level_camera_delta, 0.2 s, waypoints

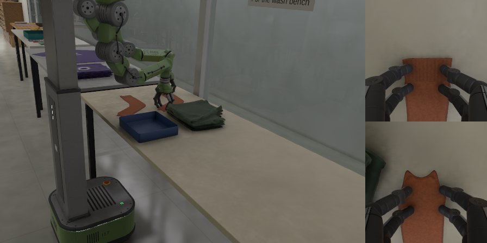R -78 643 1818, 0 100 0, -89 0 46, 42, tips 19 -29 147, 18 29 146, -18 29 147, -18 -29 146. L -74 643 2117, 0 100 -1, 89 0 46, 42, tips 18 29 147, 18 -29 147, -18 -29 147, -18 29 146. Base. Camera 1459, 2 38 93, 100 -6 0

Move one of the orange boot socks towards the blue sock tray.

R500501500500500500490t500505500i500495500m500496500r500504500 L500502500500499500489t500493500i500505500m500505500r500495500 B500500500
